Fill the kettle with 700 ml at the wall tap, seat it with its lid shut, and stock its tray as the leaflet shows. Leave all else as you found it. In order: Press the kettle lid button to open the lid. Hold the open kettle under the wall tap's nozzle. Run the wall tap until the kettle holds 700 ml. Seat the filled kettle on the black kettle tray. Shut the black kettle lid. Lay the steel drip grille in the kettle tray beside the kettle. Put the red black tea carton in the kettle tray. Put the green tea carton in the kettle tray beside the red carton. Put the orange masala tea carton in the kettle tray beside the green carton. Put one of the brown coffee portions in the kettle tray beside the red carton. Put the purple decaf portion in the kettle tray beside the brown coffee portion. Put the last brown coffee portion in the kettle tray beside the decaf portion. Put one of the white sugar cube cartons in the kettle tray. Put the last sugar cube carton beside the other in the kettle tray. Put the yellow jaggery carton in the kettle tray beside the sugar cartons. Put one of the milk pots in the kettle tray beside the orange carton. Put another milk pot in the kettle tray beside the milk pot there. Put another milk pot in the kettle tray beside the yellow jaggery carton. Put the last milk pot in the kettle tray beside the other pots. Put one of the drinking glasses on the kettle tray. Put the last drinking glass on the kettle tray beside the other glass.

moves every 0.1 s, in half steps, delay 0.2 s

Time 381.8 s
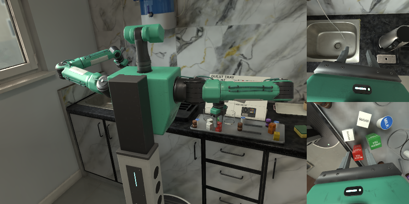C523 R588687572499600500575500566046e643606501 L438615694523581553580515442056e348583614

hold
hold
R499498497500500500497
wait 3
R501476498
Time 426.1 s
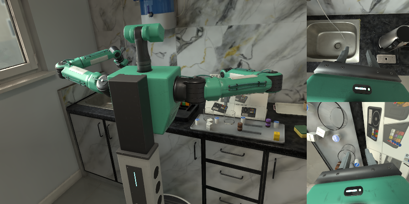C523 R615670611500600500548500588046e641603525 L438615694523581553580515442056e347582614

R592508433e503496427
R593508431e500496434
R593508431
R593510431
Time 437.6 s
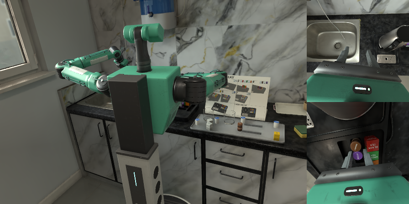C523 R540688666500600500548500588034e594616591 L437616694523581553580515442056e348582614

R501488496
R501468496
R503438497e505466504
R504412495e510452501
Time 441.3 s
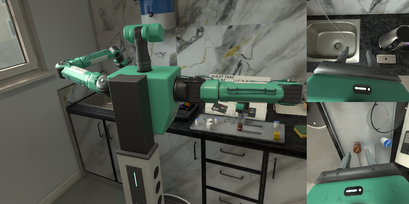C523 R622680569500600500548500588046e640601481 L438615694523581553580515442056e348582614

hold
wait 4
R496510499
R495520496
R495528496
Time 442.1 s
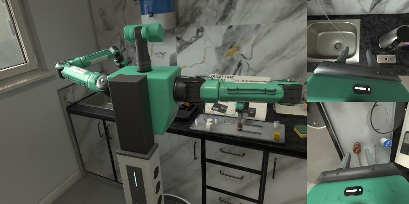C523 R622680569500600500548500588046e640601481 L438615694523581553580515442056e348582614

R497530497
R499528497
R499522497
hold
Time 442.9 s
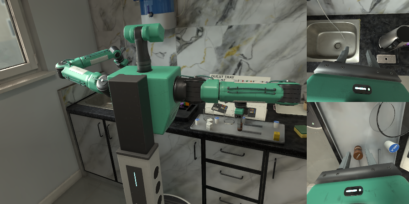C523 R621689569500600500548500588046e640603483 L438615694523581553580515442056e348582614

hold
hold
hold
hold
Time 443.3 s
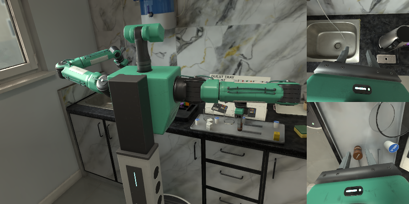C523 R621689569500600500548500588043e640603484 L438615694523581553580515442056e348582614

hold
hold
R499478497
R499454497
R499424497
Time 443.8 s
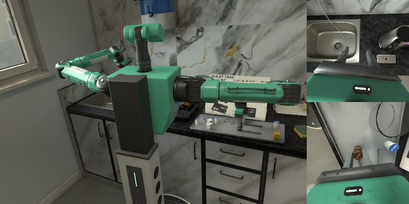C523 R621689569500600500548500588029e640603484 L438615694523581553580515442056e348582614

R497402501
R486398514
R471410534
R452444557e517492572 Le503498503
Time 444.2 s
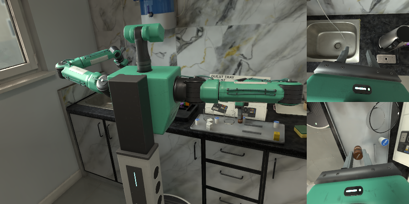C523 R621675569500600500548500588029e639600480 L438615694523581553580515442056e348582614

R439476576
R433494586
R429502587
R429504585
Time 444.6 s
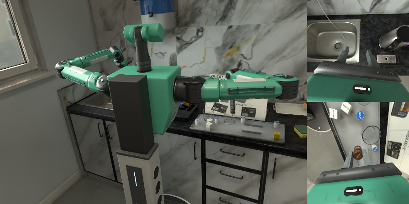C523 R610662583500600500548500588029e642599493 L438615694523581553580515442056e348582614

R429504585502500501500e493504621
R430502583e485502618
R430502583e480500614
R431502586
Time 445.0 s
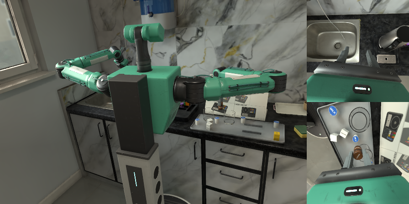C523 R596663601500600499548500588029e642601518 L438615694523581553580515442056e348582614

R431502586
R432502584
R432504584
R432502584
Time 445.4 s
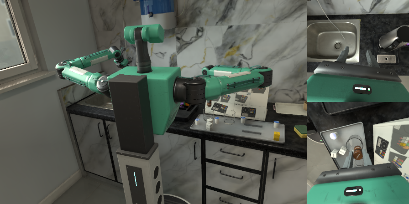C523 R581664619500600499548500588029e637601541 L437615694523581553580515442056e348583614

R432502584e442502596
R432502584e437500592
R434502583e433506586
R432504584e428510583
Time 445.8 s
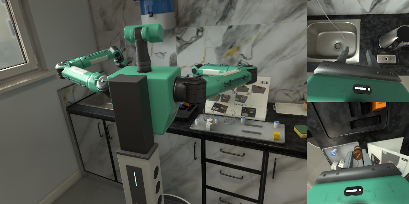C523 R567665637500600499548501588029e626603563 L437615695523581553580515442056e348582614

R435508581e426506576
R443530569
R457552555
R477560530
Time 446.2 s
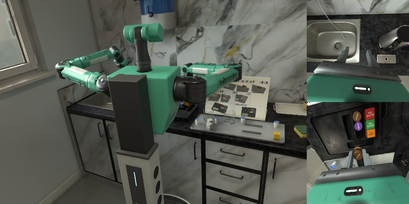C523 R553667655500600499548500588029e611603580 L437616694523581553580515442056e347582614

R495552509
R505530498
hold
hold
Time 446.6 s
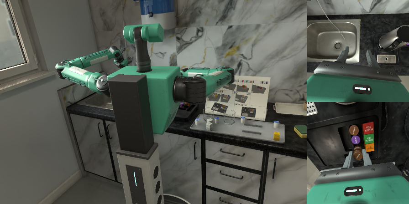C523 R548678661500600500548500588029e603610586 L437616695523581553580515442056e347582614

hold
hold
R501498496
R502498494
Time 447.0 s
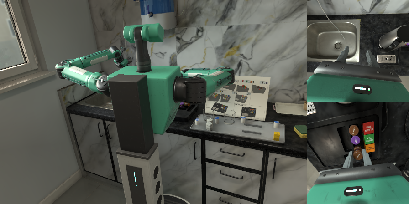C523 R548679661500600500548500588029e603610586 L437616694523581553580515442056e347582614

R504498495
R504498495
hold
hold
hold
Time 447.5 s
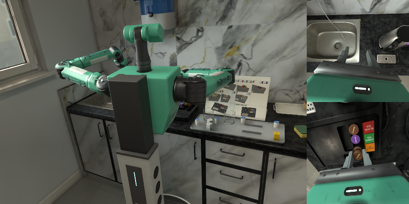C523 R549679661500600500548500588029e603610586 L437616694523581553580515442056e347582614

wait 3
R496502499
R493508502
R493510502
R495510502
R497512501
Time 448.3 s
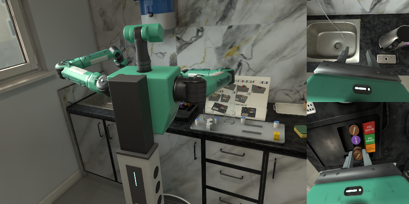C523 R548679661500600500548500588029e603611586 L437616694523581553580515442056e347582614

R498518499
R501522496
R501524496
R501522496
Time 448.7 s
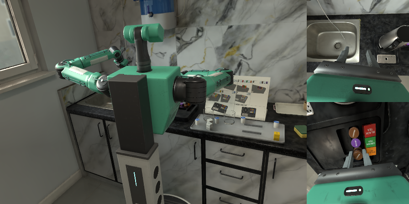C523 R547683662500600500548500588029e601613587 L437616694523581553580515442056e347582614

R501518498e492506504
hold
hold
hold
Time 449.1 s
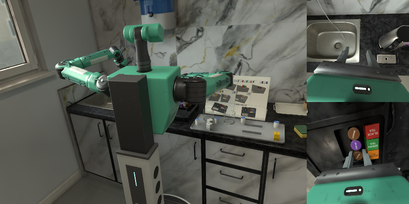C523 R547688661500600500548500588029e601615587 L437615694523581553580515442056e347582614

hold
hold
R501500496500500500505
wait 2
R501498498
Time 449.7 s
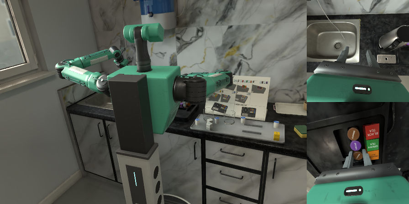C523 R547688662500600500548500588030e601615587 L437616694523581553580515442056e347582614

R501486498
R501466498
R501440496
R503414492500502500500
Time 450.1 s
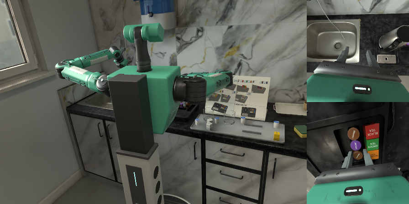C523 R547687662500600500548500588034e601615587 L437616694523581553580515442056e347582614

R511410476500508500500e526452486
R525426447500516500500
R537458422499522502500
R544484407499528502500
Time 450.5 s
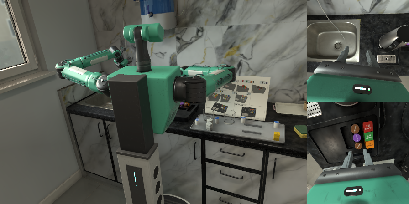C523 R549671659500600500551500586034e604607586 L437616694523581553580515442056e347582614

R546504400500530500512
R546512400500532500500
R547514398500532500500e560502422
R547512398497532501500
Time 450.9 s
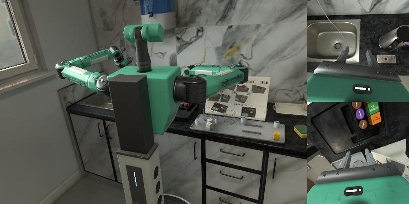C523 R557668640500600501567499574046e618605573 L438615694523581553580515442056e347582614

R546510400497530501500
R546512400500530500500
R546512400500530500500
R546512400498532499500
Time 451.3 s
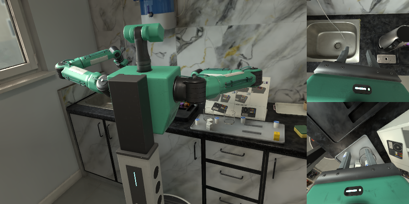C523 R566670622500600500580500559046e630605555 L437616694523581553580515442056e347582614

R545518404498530499500
R543530409499528502500e525504405
R532542433499520502500
R516546467
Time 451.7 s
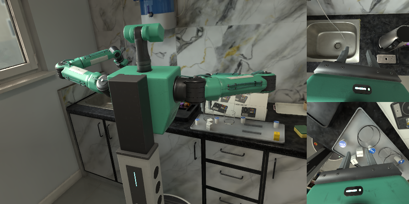C523 R576674599500600500593500538046e639607535 L437615694523581553580515442056e347582614

R503538491
hold
hold
R499498497
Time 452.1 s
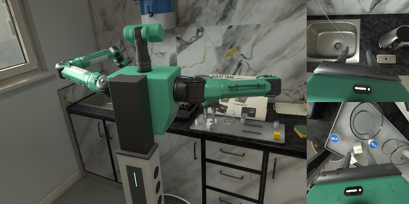C523 R580682593500600500595500532046e641609525 L438615694523581553580515442056e348582614

hold
hold
hold
R499500502
hold
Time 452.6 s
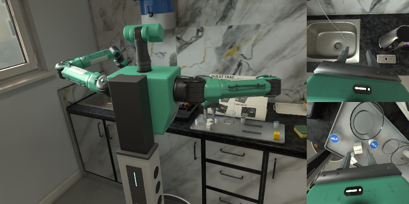C523 R579682593500600500595500532046e641609525 L438615694523581553580515442056e348582614

hold
R499498497
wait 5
R501510498
R503520499501500498500
R503528497
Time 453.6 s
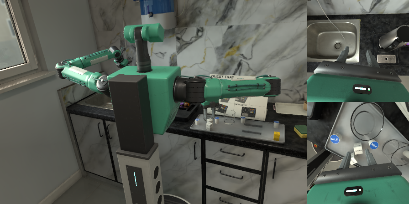C523 R579682593500600500595500532046e641609526 L437615694523581553580515442056e348582614

R501530498
R501526498
R501520498
R501510498
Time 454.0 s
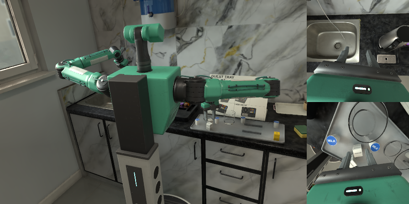C523 R580688593500600500595500532046e640612526 L437615694523581553580515442056e348582614

R499504497
hold
R501500498500500500480
R501498498
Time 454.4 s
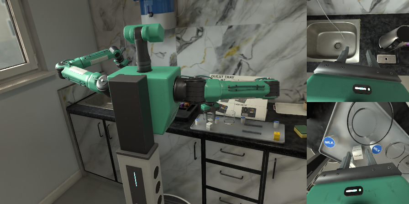C523 R579691593500600500595500532046e640613526 L438615694523581553580515442056e348582614

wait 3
R501498498500500500497
hold
hold
R501476498
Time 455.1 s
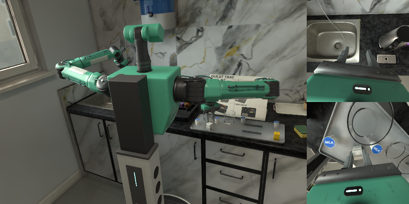C523 R580691593500600500595500532028e640613526 L437615694523581553580515442056e348582614

R501450498
R498416499e506464496
R495398502500498500500e506454500
R482400521500492500500e498456529
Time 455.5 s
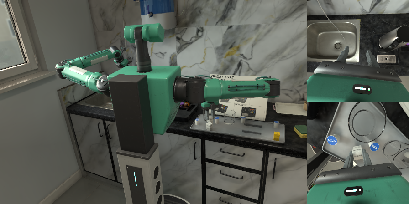C523 R580684593500600500595500532028e640611526 L438615694523581553580515442056e348582614

R463420544500484500500
R447460570500478500500
R436492585500472500500
R430512588500470500500
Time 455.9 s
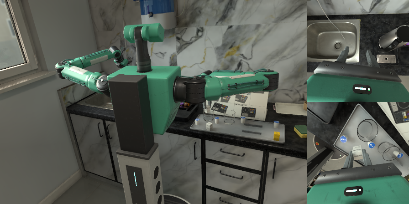C523 R574666600500600501592499539028e640603531 L437615694523581553580515442056e347582614

R430516588500470500500
R430516590500470500500e441510606
R432516590502470501500e437504599
R432516590502470501500
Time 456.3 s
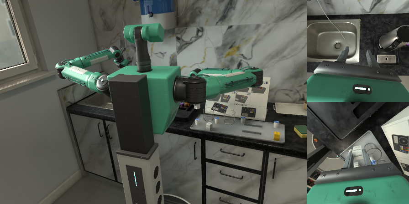C523 R562668616500600500583500555028e631605554 L437616695523581553580515442056e348582614

R432518590502470501500
R432516588502470501500
R432518588502470501500
R433520586502472501500
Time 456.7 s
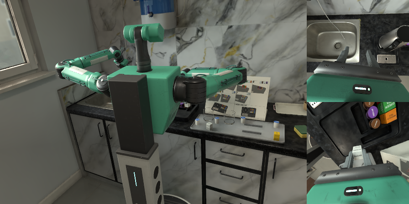C523 R548671636500600499569500572028e616606574 L437616694523581553580515442056e347582614

R439522582502474501500e413510565
R455530560502480501500
R478536531503488499500
R495526509
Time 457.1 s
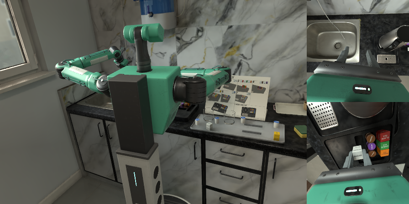C523 R532676656500600499551501586028e599609589 L437616694523581553580515442056e347582614

hold
hold
hold
hold
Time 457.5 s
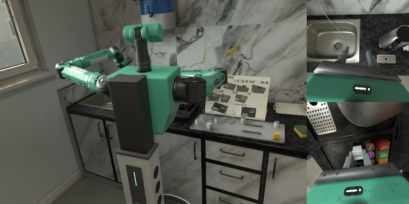C523 R530681659500600500548500588028e594612592 L438615694523581553580515442056e348582614

hold
R503498497
R503496497
hold
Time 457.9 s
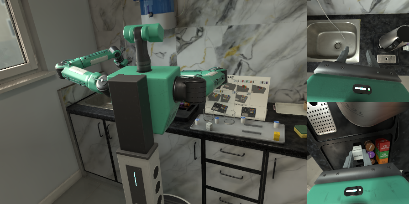C523 R530681659500600500548500588028e594612592 L437616694523581553580515442056e347582614

hold
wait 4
R501504498
R498508499
R496510499500498500500
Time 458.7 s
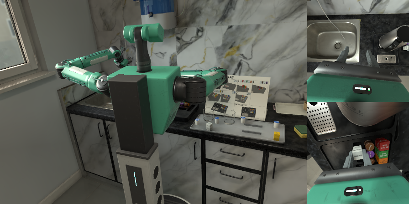C523 R530681659500600500548500588028e594612592 L437616694523581553580515442056e347582614

R496510499
R498514499
R501518498
R501522498
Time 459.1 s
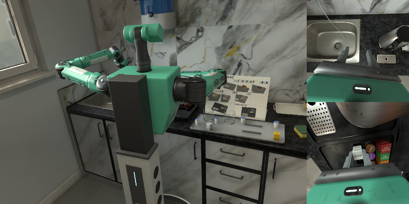C523 R530683659500600500547500588028e593613592 L437616694523581553580515442056e348582614

R499524497
R498522499
R498518499
hold
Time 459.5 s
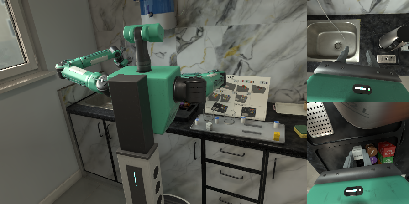C523 R529688659500600500547500588028e592616592 L437616694523581553580515442056e348582614

hold
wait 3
R501500498500500500505
hold
hold
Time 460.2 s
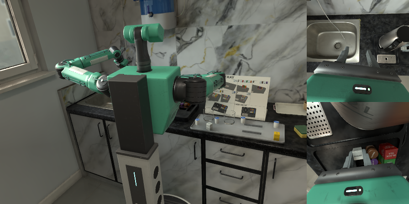C523 R529690660500600500547500588028e591617593 L437616694523581553580515442056e348582614

hold
R501486496
R501466496
R501438496
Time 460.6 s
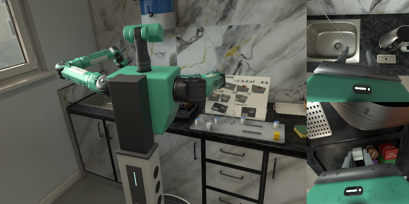C523 R529690660501600500547500588033e591617593 L437616694523581553580515442056e348582614

R503414492e509450503
R515408476500502500500
R532426448499508502500
R547460423499512502500
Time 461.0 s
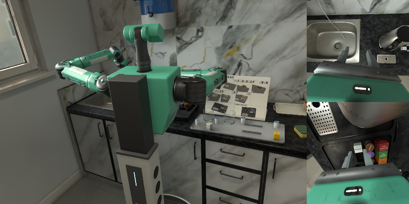C523 R529676659501600500547500588033e593611593 L437616694523581553580515442056e348582614

R554488409500512500500
R558504404500512500513
R556512403500514500500e571504432
R555512405498514499500e565500432
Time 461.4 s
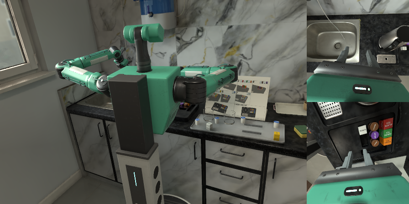C523 R537669646500600501553500585033e607606584 L438615694523581553580515442056e348582614

R557512401498514499500e566502424
R557512401497514501500e561508420
R556512403499514502500e559506413
R558512404500512500500e553502411
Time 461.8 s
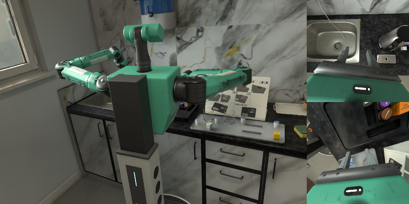C523 R550672623500600501562499578046e622606569 L437616694523581553580515442056e347582614

R558512404498512499500
R556510403498514499500
R555510405500514500500
R556514403500514500500
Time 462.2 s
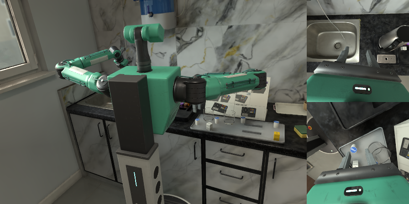C523 R562674604500600500569500572046e633607549 L437616694523581553580515442056e347582614

R555516405498512499500
R545522423498510499500
R527532454
R512530479500502500500e500504481
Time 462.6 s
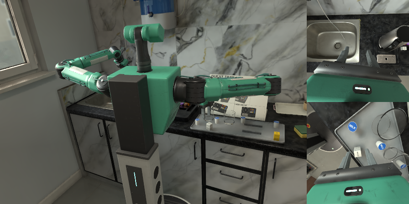C523 R573677584500600500576500565046e641607525 L438615694523581553580515442056e347582614

R505516493
hold
hold
R499498497
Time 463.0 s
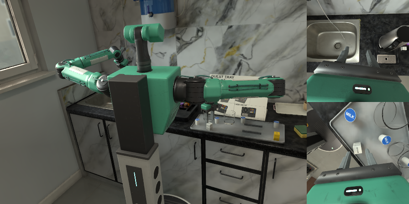C523 R576682580500600500577500564046e642608518 L438615694523581553580515442056e348582614

hold
hold
R498500499
hold
hold
